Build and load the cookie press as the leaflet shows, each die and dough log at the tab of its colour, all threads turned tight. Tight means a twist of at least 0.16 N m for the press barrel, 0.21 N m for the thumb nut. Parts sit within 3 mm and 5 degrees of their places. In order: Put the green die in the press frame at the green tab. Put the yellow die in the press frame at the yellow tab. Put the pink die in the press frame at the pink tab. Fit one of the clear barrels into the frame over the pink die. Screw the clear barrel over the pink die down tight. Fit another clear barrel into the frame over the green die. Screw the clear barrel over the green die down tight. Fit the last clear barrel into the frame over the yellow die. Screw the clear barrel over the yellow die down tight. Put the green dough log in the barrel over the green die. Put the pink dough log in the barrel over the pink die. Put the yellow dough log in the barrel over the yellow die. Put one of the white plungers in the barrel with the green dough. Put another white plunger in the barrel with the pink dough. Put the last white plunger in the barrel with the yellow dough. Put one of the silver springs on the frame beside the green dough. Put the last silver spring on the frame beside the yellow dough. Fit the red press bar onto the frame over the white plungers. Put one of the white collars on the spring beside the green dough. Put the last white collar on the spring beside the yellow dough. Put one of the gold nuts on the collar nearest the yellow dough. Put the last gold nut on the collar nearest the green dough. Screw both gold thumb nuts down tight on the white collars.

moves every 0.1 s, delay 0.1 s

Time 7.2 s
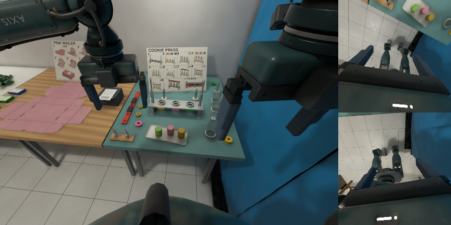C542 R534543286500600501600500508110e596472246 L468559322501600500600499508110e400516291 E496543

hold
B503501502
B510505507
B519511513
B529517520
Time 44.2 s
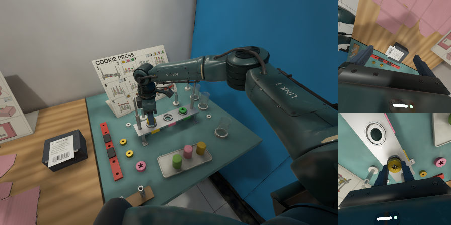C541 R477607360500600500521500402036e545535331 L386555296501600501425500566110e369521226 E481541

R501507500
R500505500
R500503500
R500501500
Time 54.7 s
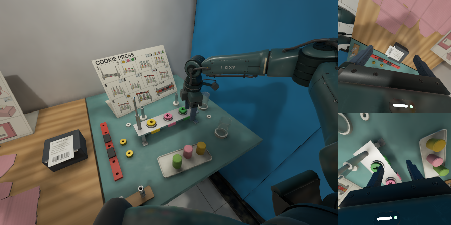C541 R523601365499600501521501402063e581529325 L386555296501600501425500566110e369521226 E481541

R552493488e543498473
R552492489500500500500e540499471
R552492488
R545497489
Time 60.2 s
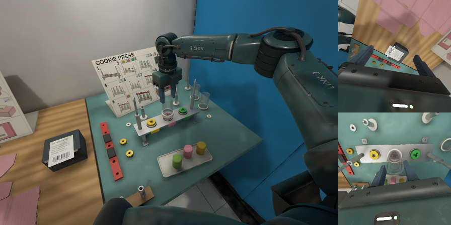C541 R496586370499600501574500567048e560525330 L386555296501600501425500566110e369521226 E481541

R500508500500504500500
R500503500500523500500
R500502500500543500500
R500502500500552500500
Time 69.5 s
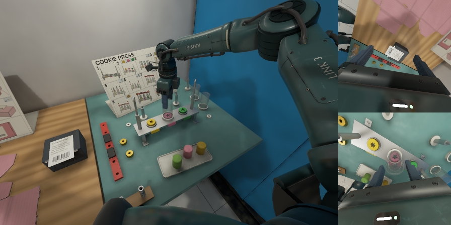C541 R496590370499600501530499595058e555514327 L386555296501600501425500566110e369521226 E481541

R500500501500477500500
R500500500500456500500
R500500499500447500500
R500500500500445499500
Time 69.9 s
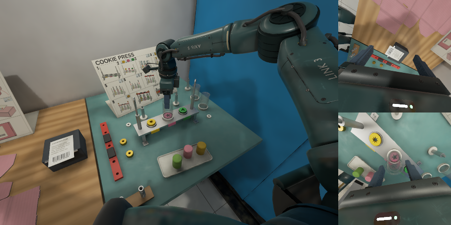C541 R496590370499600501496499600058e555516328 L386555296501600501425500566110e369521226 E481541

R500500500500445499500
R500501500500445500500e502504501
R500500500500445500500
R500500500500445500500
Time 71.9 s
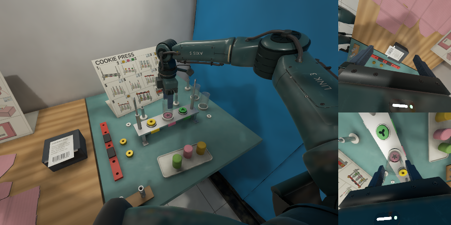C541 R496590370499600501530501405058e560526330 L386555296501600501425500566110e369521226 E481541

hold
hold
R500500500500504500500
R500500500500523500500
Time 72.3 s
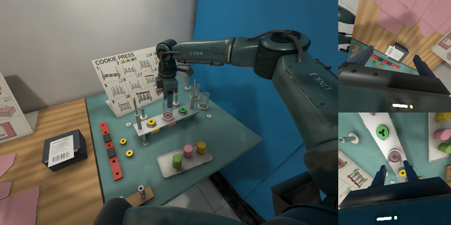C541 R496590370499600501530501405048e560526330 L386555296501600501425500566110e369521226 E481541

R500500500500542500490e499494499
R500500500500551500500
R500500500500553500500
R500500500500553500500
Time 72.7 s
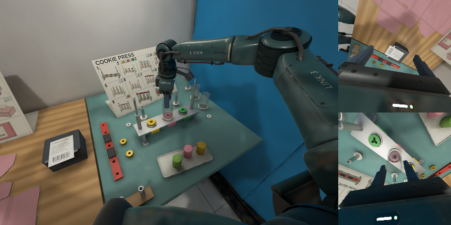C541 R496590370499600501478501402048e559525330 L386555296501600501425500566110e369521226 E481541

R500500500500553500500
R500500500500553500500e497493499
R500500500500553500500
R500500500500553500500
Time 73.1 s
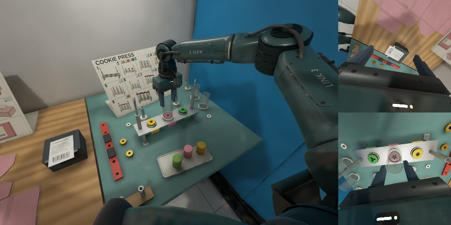C541 R496590370499600501415500448048e558523329 L386555296501600501425500566110e369521226 E481541

R500500501500553500500
R500500501500553500500
R500500500500553500500e497492498
R500500500500553501500
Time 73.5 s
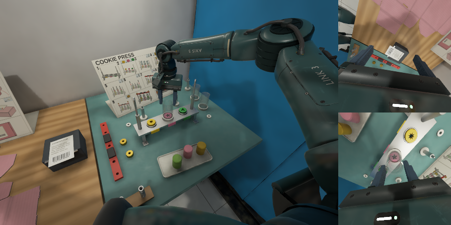C541 R496591370500600501403499525048e557521329 L386555296501600501425500566110e369521226 E481541

R500500501500553500500
R500500501500553500500
R500500500501550500500
R500500500501532500500
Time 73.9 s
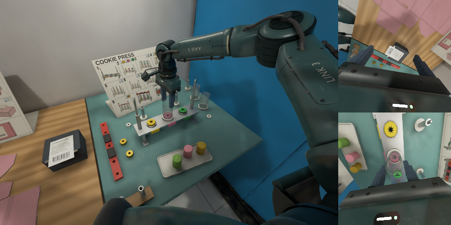C541 R496591370499600501450499587048e556518328 L386555296501600501425500566110e369521226 E481541

R499500500500512501500
hold
hold
R500500500500501500510
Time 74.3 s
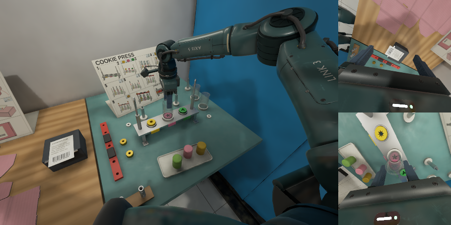C541 R496591370499600501476499597048e556517328 L386555296501600501425500566110e369521226 E481541

R500500500500501500509
hold
hold
R500495500
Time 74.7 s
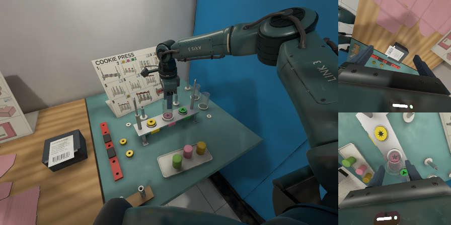C541 R496591370499600501476499597057e556517328 L386555296501600501425500566110e369521226 E481541

R500487500
R509480497
R526478490
R541484486
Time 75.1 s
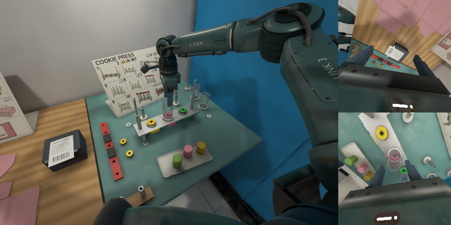C541 R497586370499600501477499597057e558515327 L386555296501600501425500566110e369521226 E481541

R550494486
R553500492e548505487
R553501501499500499500e542510487
R550501514
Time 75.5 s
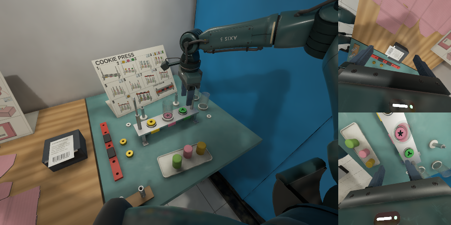C541 R518582365499600502477498597057e578512322 L386555296501600501425500566110e369521226 E481541

R544502528
R536502540
R529502546
R521501544
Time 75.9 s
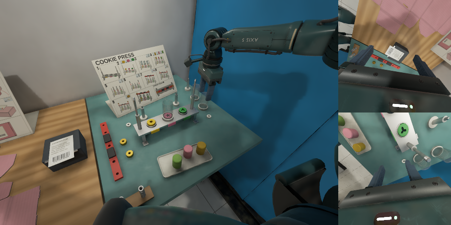C541 R537582376499600501477499597057e586517320 L386555296501600501425500566110e369521226 E481541

R514500536
R508500524
R503500511
hold
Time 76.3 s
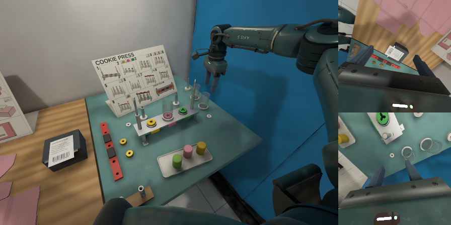C541 R544582392499600500477500597057e578521325 L386555296501600501425500566110e369521226 E481541

hold
R499500500
hold
B500499501
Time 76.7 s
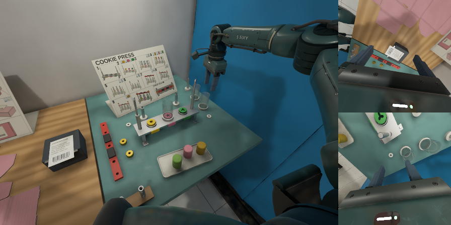C541 R544582392500600501477499597057e577521325 L386555296501600501425500566110e369521226 E481541

B504495507
B511488518
B518480530
R500502501500500500500 B523474538
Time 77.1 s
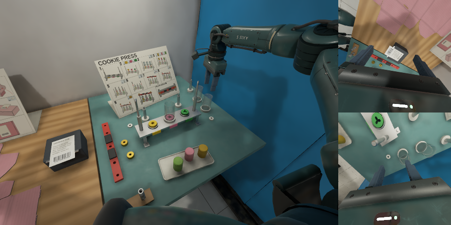C541 R544582393500600501477499597057e578521323 L386555296501600501425500566110e369521226 E481541

B525472542
B523474540
B519479533
B513486522
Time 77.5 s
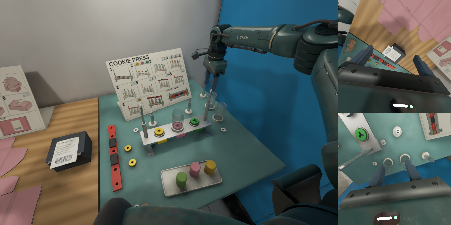C541 R544583392500600501477499597057e578521322 L386555296501600501425500566110e368521226 E481541

B506493510
hold
hold
hold
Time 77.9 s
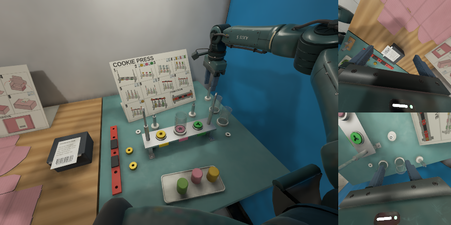C541 R544582392500600501477499597057e577521325 L386555296501600501425500566110e369521226 E481541

R500500501
hold
hold
hold
R506503503500486500505
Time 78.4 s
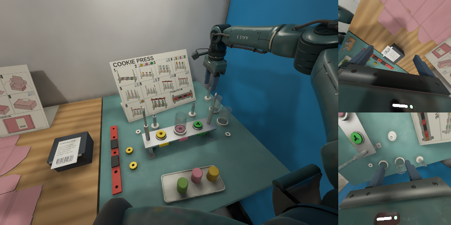C541 R544582393500600501477499597057e577521325 L386555296501600501425500566110e369521226 E481541

R512505505500471500500
R517507507500461500500
R518508509500455500500
R519510509500451500500
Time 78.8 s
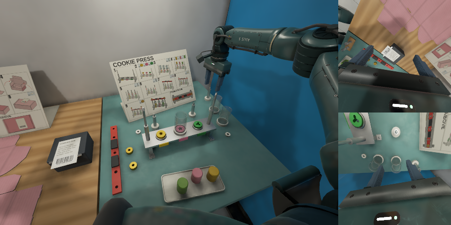C541 R548584395500600501443499582062e578524325 L386555296501600501425500566110e369521226 E481541

R518511508500451500500
R517512507500452500500
R515515507500453500500
R512518505501459500500
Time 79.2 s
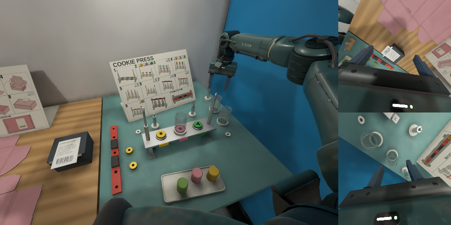C541 R556589398499600501403499523062e578529326 L386555296501600501425500566110e369521226 E481541

R509519504501470500500
R505517502500483500500
R502513501
R500507500
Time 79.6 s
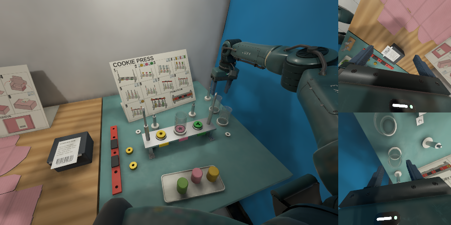C541 R560597400499600501403499477062e577534327 L386555296501600501425500566110e369521226 E481541

R500502500
hold
hold
hold
R499505500
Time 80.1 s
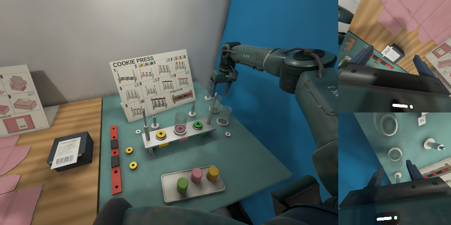C541 R560599400499600501403499477062e577535327 L386555296501600501425500566110e369521226 E481541

R498511500
R498513500
R499512500
R500507500
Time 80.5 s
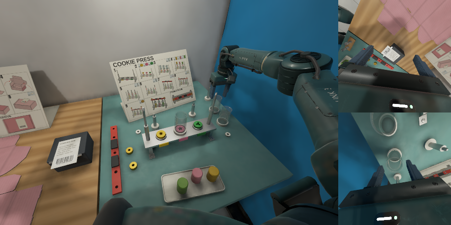C541 R560602400499600501403499477062e577536327 L386555296501600501425500566110e369521226 E481541

hold
hold
R500500500500500500479
hold
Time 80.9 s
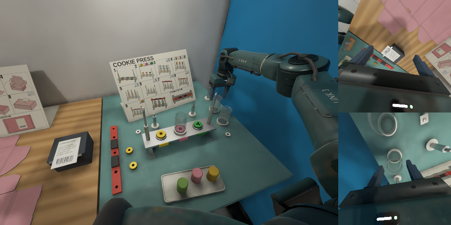C541 R560604400499600501403499477061e577537327 L386555296501600501425500566110e369521226 E481541

hold
hold
hold
hold
R499488500500489500490
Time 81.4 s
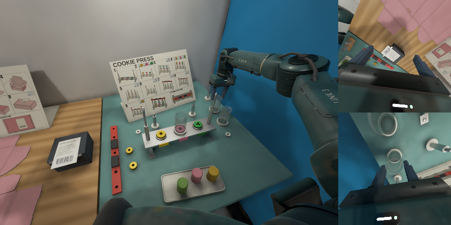C541 R560604400499600501403499477048e577537327 L386555296501600501425500566110e369521226 E481541

R496475500500478500500
R491466500500466500500
R486464500500457500500e495481499
R479466500500453500500
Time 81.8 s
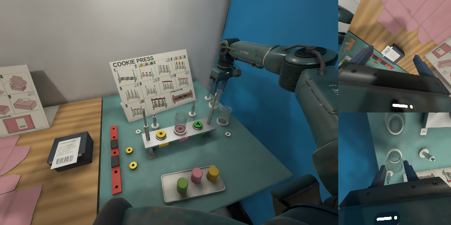C541 R557593400499600501419500441048e577533327 L386555296501600501425500566110e369521226 E481541

R473470500500452500500
R468476499500452500500
R465481499500452500500
R462486497500452500500
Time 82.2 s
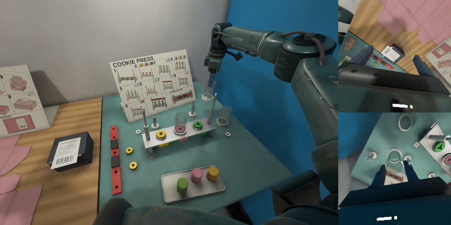C541 R545581400500600501479501402048e571527328 L386556296501600501425500566110e369521226 E481541

R461490494500452500500
R462494487500452500500
R466497480500452500500
R475499472500452500500
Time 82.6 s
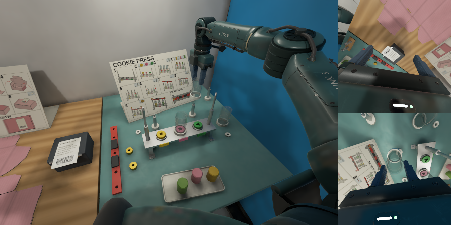C541 R528577395500600501550501414048e565525329 L386556296501600501425500566110e369521226 E481541

R484500465500453501500e524494494
R494500461499452501500e530493490
R502500459499452500500
R508500459499452500500
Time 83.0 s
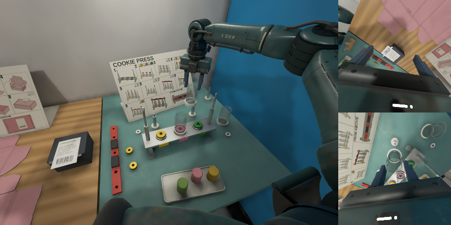C541 R523577380499600502595501469048e575523326 L386555296501600501425500566110e369521226 E481541

R511501460499452500500
R512506461499452500500
R512510464500454500500
R510515475500463500500e518505490
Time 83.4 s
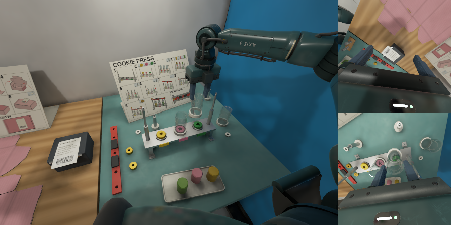C541 R527579362499600502591500541048e589524320 L386555296501600501425500566110e369521226 E481541

R506517486499473500500
R502511494499486499500
hold
R500500500500500500500
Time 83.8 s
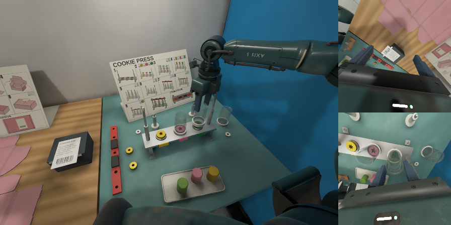C541 R529584357500600501573499569048e595526317 L386555296501600501425500566110e369521226 E481541

hold
R500500500500500500500
R500499500
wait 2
R500507500
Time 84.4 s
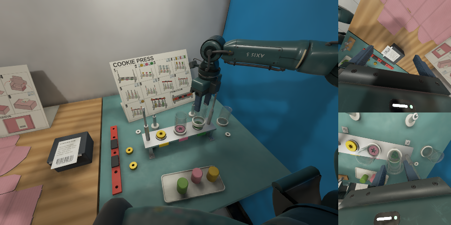C541 R530584357500600501573500569048e595526317 L386555296501600501425500566110e369521226 E481541

R500513500
R500512500
R500507500501504500500
R500503500501522500500
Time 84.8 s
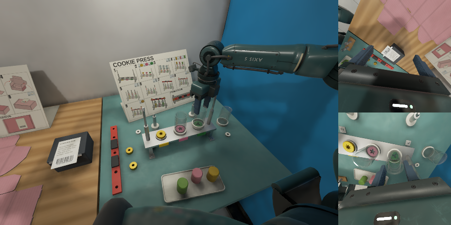C541 R529588357499600501573500569048e594528318 L386555296501600501425500566110e369521226 E481541

R500501500500543500500
R500501500500553500500
R500501500500554500500e499497500
R500501500500554500500
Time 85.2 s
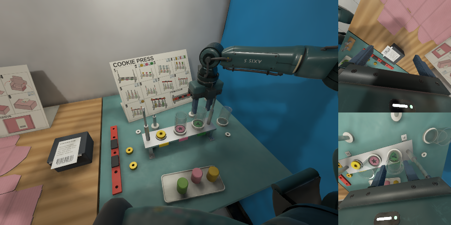C541 R529589357500600502598500522048e595528318 L386555296501600501425500566110e369521226 E481541

R500501500500554500500
R500501500500554500500e499496500
R500501500500555500500
R500501500500555500500
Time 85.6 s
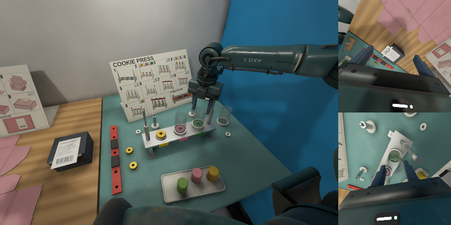C541 R529589357500600501583501444048e594527318 L386555296501600501425500566110e369521226 E481541

R500501500500554500500
R500500500500554500500e499497500
R500500500500555500500
R500500500500554500500
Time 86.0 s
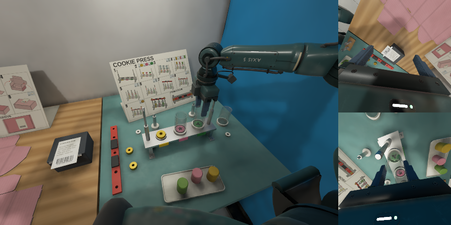C541 R529589357500600501515501401048e594526318 L386555296501600501425500566110e369521226 E481541

R500500500500554500500e500496499
R500500500500554500500
R500500500500555500500
R501500500500554500500
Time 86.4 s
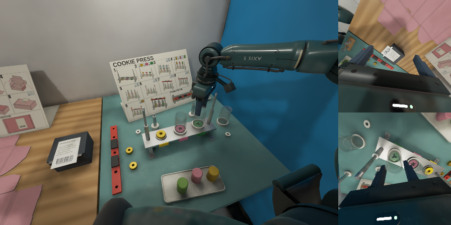C541 R529589357499600501438500422048e593525318 L386555296501600501425500566110e369521226 E481541

R501500500500554500500e500495499
R500500500500555500500
R500500500500554500500
R500500500500554500500
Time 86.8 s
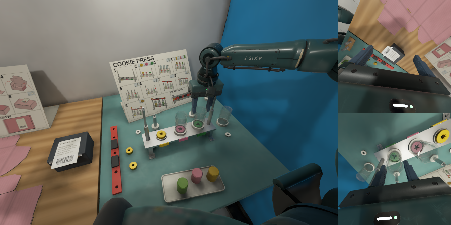C541 R529589357499600501400499493048e593524318 L386555296501600501425500566110e369521226 E481541

R500500500500554500500e499494499
R500500500500554500500
R500500500500554500500
R500500500500554500500
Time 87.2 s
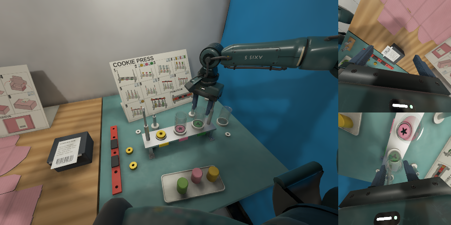C541 R529589357499600501426498568048e593522317 L386555296501600501425500566110e369521226 E481541

R500500499500554500500
R500500499500555500500e499494499
R500500500500551500500
R500500500500532500500
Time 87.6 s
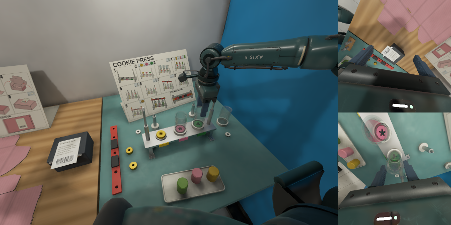C541 R530590357499600502499498600048e593521317 L386555296501600501425500566110e369521226 E481541

hold
R500499500500502500500
hold
hold
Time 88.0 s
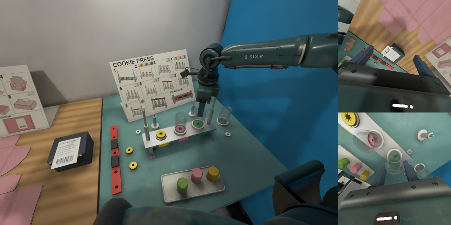C541 R530590357499600502528499596048e593520317 L386555296501600501425500566110e369521226 E481541

hold
hold
R500500500500500500510
hold
hold
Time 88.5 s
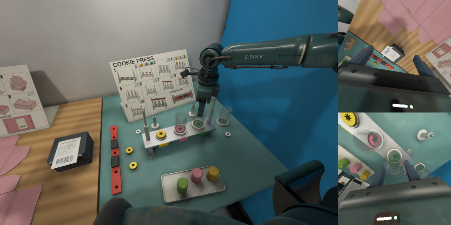C541 R530590357499600502528499596057e593520317 L386555296501600501425500566110e369521226 E481541

hold
R500500500500488500500
R499500500500466500500
R500500500499452500500
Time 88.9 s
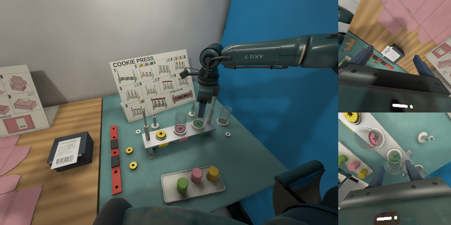C541 R529590357499600502513498599058e593520317 L386555296501600501425500566110e369521226 E481541

R500500500500448499500
R500500500500448500500e500501500
R500500500500447500500
R500499500500447500500
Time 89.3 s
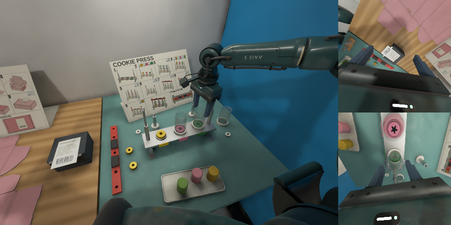C541 R529589357499600501440499580058e593522317 L386555296501600501425500566110e369521226 E481541

R500500500500447500500
R500500500500447500500e499501501
R500500500500447500500
R500500500500447500500
